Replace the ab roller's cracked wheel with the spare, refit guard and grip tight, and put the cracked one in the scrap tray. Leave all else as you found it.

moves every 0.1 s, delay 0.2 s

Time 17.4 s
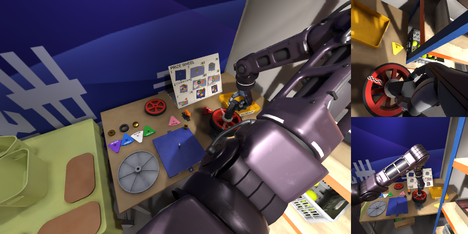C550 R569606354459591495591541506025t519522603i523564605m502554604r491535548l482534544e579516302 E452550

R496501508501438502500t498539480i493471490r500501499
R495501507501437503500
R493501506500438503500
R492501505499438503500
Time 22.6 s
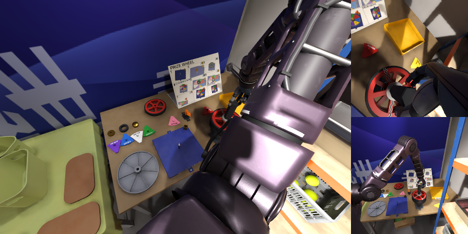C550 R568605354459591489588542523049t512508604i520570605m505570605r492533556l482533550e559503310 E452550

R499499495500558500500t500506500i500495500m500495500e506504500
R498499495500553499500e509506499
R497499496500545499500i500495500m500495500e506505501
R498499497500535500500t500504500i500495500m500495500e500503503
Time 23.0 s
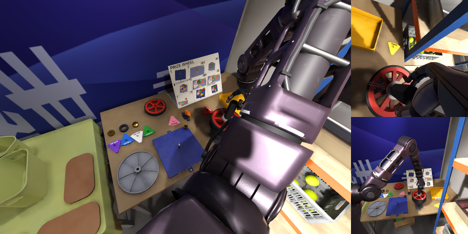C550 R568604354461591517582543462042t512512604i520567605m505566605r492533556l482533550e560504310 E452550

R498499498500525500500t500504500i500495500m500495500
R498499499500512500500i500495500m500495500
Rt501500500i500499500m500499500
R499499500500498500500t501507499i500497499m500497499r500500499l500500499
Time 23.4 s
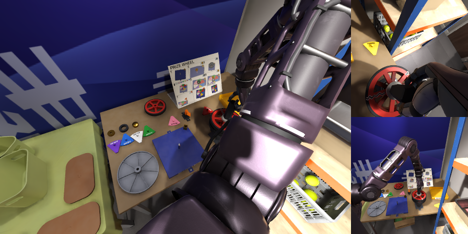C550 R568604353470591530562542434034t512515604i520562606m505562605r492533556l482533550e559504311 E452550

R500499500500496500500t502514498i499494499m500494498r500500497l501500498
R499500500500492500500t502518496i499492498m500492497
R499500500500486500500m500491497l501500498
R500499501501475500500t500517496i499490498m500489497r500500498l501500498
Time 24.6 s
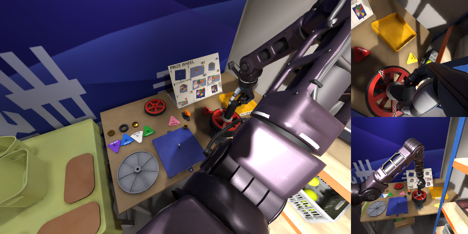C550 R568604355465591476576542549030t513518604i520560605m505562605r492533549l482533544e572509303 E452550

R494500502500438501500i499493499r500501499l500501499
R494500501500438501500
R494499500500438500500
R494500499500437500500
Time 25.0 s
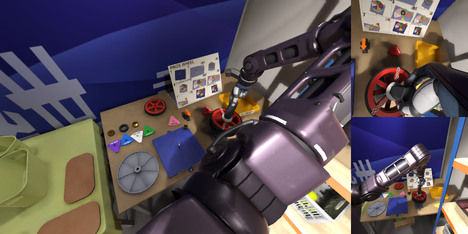C550 R567604355495591458511542590030t513518604i520559605m505561605r492534548l482533543e582517299 E452550

R494500499499437500500t499517496r499501499l500501500e513524499
R494500498499438500500e508520503
R495499497499437500500e506518503
R495499497499437500500
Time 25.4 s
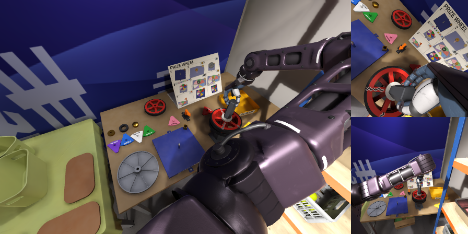C550 R567604355529591470439542567030t514517604i520559605m505561605r492535547l482534543e587526298 E452550

R496500496499437500500
R497499496500437500500t497518496r500501500
R498499496500438500500
R499500496499438499500e494496508
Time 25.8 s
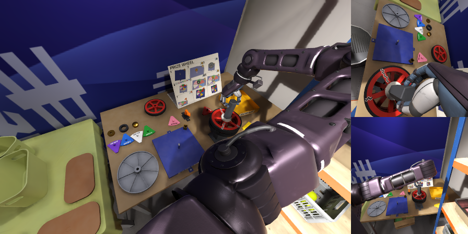C550 R566604354541591508410542486030t514517604i520559605m505561605r491535547l482535543e589532298 E452550

R500500496499438499500e487482511
R500500497499444499500e486479510
R500500498500454499500e489483506
R500500498500465499500
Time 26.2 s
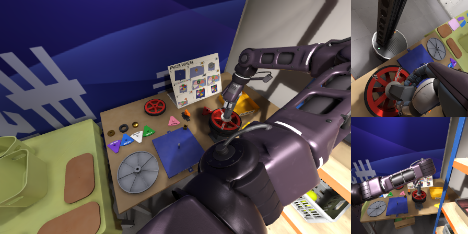C550 R567604354526591533442542430031t514517605i520559605m505561605r491536547l482535543e586528301 E452550

R499500499500475499500
R498500500500486499500
R498500500
Rt496518495r500501499
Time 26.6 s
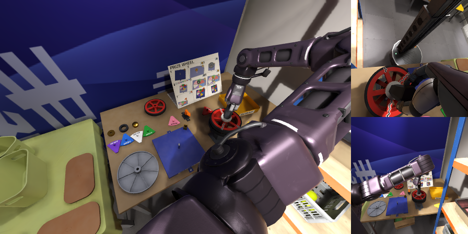C550 R567604353512591540472542414030t514517604i521559605m505561605r491536547l482535543e585526301 E452550

hold
hold
Rt498509498i499497499m500495498
R497500500501502499500t501500500i500499500m500499500r500499500
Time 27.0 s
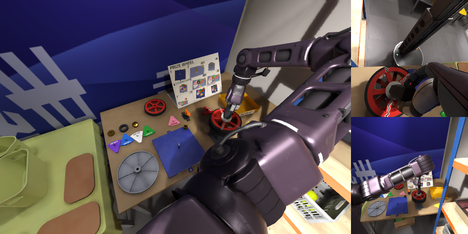C550 R567604353512591540472542413030t513517604i521559605m505562605r492536547l482535543e585526301 E452550

R497500500501503499500t501498500i500502500m500502500
R497500500500504499500t500496500i500504500m500504500
R497500500500508500500t499491500i499511500m500509500r500500501l500500501
R497500500500515500500i499512500m500507500r500499503l501498502
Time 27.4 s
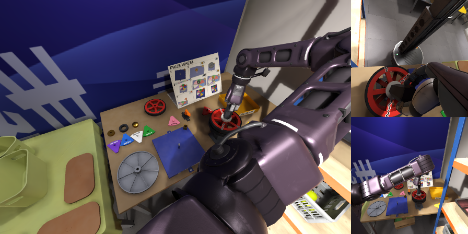C550 R567604353514591540469542415037t514514604i521562605m505565605r492535547l482535543e585526301 E452550

R497500501500526500500t499495500l500499504
R497499501500537499500t500499500i500502500m500501500r500499506l500499503
R496499501500547499500t500501500i500498500
R497499502500553500500l500500501e495492502
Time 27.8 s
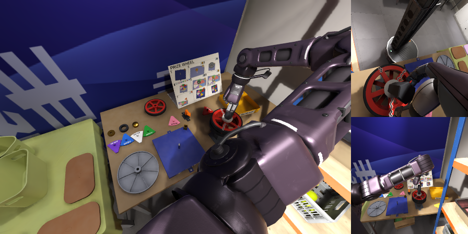C550 R567604354529591531438542434051t513508605i520572605m505570605r492534552l482533547e585526301 E452550

R497500503500556500500r500500502l500500501
R498500504500557500500
R498500504500557500500r500500501l501500501
R500499504500556500500l501500501e490485502
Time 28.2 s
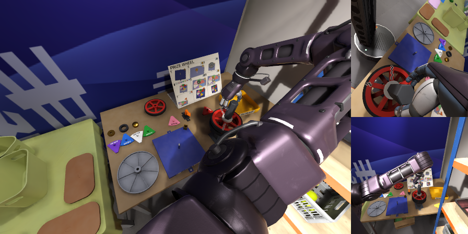C550 R566604354542591502409542496049t513509605i520570605m505570605r492534555l482533548e583522302 E452550

R500499503500557500500l500500501e486481503
R501499503500557500500l500500501
R501500503500557500500l500500501
R502500503500557499500
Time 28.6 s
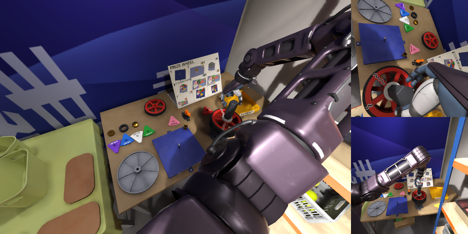C550 R567604355534591474428542554049t513509605i520570605m505570605r492534555l482533549e578515302 E452550

R503499502501557499500l500500501e483485506
R503499500501557500500e485488505
R503499499501557500500e482489507
R503500498500557500500e478489509
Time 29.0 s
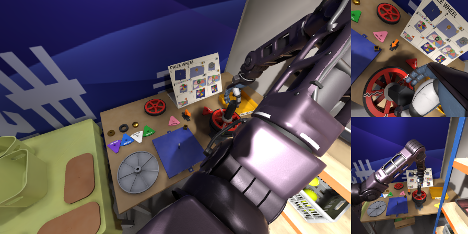C550 R567604355502591458497542591049t513508605i520570605m505570605r492534555l482533550e571508304 E452550

R503499499500557500500e479491510
R503499498500558500500e482494509
R502500497500557500500e485496508
R502500496500556500500t500505500i500495500m500495500e489498506
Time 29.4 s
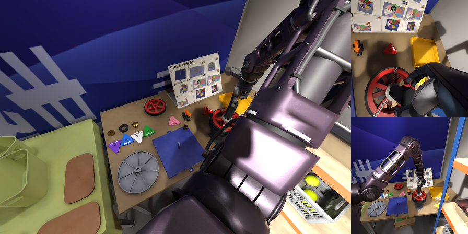C550 R568604355474590466556543571049t513508605i520570605m505570605r492534555l482533550e562504308 E452550

R501499495500551499500e494500504
R500499496500545499500t500505500i500495500m500495500e499501502
R499500497500535500500t500504500i500495500m500495500e499502502
R499500497500525500500t500504500i500495500m500495500e500502502
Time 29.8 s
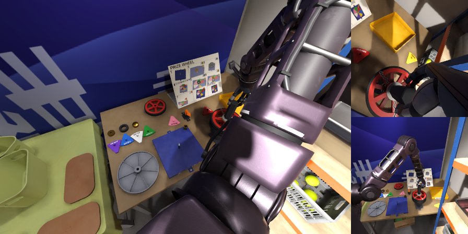C550 R568604354458591494590542512039t513513605i520565605m505565605r492534555l482533550e559503309 E452550

R499500498500513500500t500504500i500495500m500495500
R499499499500503500500t500499500i500495500m500499500e506502498
R499499499500498500500t500503499i499498499m500498499e507503498
R499500499500497500500t501511498i499496499m500495498r500500499l501500499
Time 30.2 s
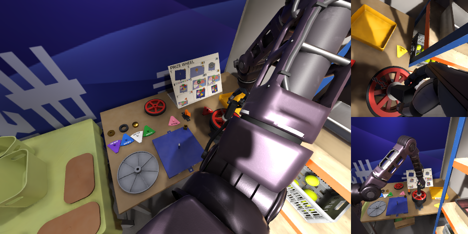C550 R568604354458591501591542497034t512514605i520561606m505562606r492534555l482533550e559503309 E452550

R499500500500492500500t502518497i499494499m500493498r500500497l501500498
R499499501500486500500t501513498i499494499m500494499
R499499501500475500500i499494499m500493499l501500498
R498500502500464500500t499512498i499493499m500492498r500500498l500500498
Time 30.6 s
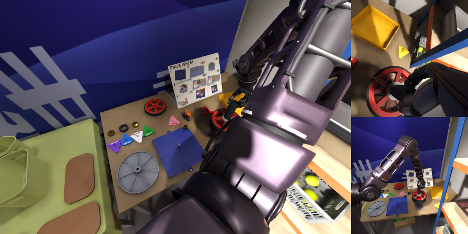C550 R568604354458591496590542507031t514518604i520560605m505562605r492534553l482533548e561504309 E452550

R497500503500453501500t499514497i499493498m500491497r500500498
R496500503500447501500r500500498l500500498
R496499503500444501500t499515496r500500498e528515487
R495499502500443500500r500500498l500501498
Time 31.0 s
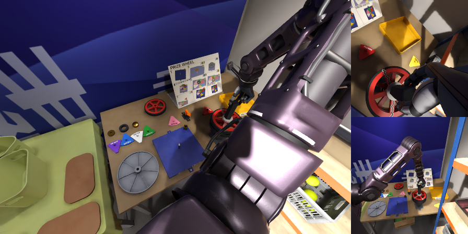C550 R568604355467590473571543557030t514517604i520559605m505561605r492534551l482533546e569507304 E452550

R495499501500442500500
R494500501500443501500t498515496i499493499m500490497r500501498l500501498
R494500500500442501500
R494500499500443500500t498516496l500501499
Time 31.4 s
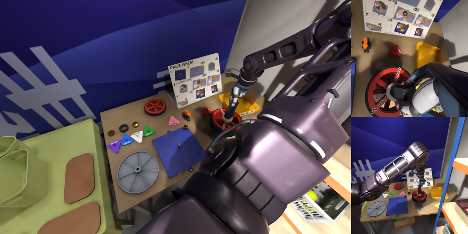C550 R567604355496591458509542590030t514518604i520559605m505562605r492534549l482534544e580515300 E452550

R494499499500442500500r499501499
R495499498500442500500
R495499498499443500500e506518503
R495500498499443500500e503514505
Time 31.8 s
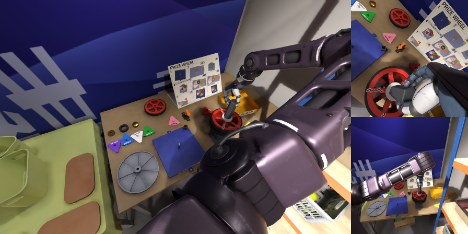C550 R567604355528591468442542570030t514517604i520558605m505560605r491535547l482535543e587525297 E452550

R495499498499443500500t496517496i500495499m500492498r500501500
R496499498500443500500
R497499497500442500500
R498500497500442499500
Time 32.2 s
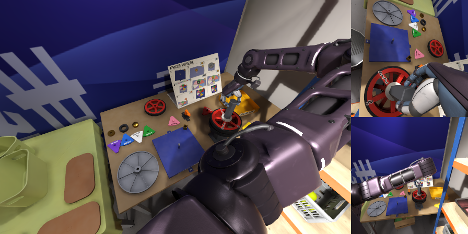C550 R566604354542591497410542508030t515517604i520557605m505560605r491536547l482535543e588530299 E452550

R499500498499442499500t494517496e495499507
R500500498499444499500e490487509
R500500498500449499500e488482508
R499500499500455499500e489483506
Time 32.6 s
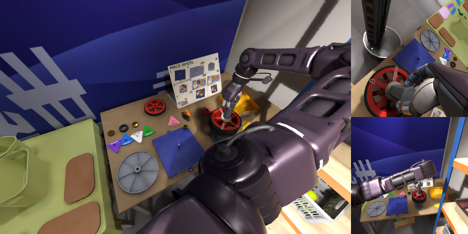C550 R567604354531591528431542441030t515517604i520558605m505561605r491536547l482535543e587530300 E452550

R499500499500465499500e491487505
R498500500500475499500t493517496
R497500500500486499500
hold
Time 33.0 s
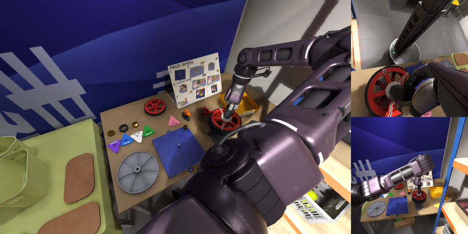C550 R567604353514591539468542415030t514517604i520558605m505561605r491536547l482535543e584525301 E452550

hold
R496500501501501499500t496513497i499497499m500493498
R496500501501502499500t499504499i500499499m500498499
R496500501501503499500t500499500i500501500m500501500
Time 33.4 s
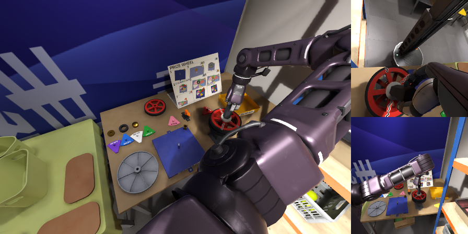C550 R567604353512591540472541413030t513517604i520558605m505561605r491536547l482535543e584525302 E452550

R496500501501504500500t500496500i500503500m500503500
R496500500501508500500t499495500i500504500m500505500
R497500500500514499500t499491500i499511500m500509500r500500501l501498502
R497500501500526499500t499494500i499512500m500506500r500498505l500499502
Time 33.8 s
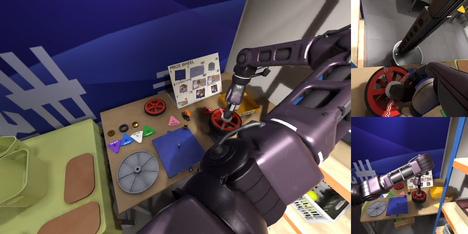C550 R567604353514591540467542415037t514514604i521561605m505564605r491536547l482535543e584525301 E452550

R496500502500537500500i498510500r500499504l500499505
R496499502500547500500i499502500l500499504e495493502
R496499502500555500500i500498500r500498503l500500502
R497499503500558499500t500501500r500498503l500500501
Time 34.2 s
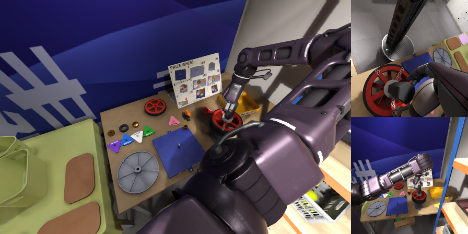C550 R566604354534591525427542446051t513508604i519573605m505570605r491535552l482533548e583524302 E452550

R498500504500558500500t500501500r500499503l500500501
R499500504500559500500l501499502e491486502
R500499504500558500500l501500501e487483503
R500499504500558499500l501500501
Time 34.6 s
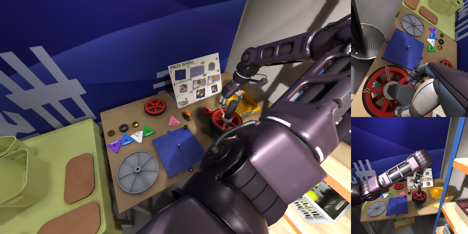C550 R566604354542591497410542507049t513508604i520571605m505570605r491533555l482533549e581519302 E452550

R501499504501559499500e488486502
R502499503501558500500e489487502
R502500501500558500500e487487504
R503500500500559500500
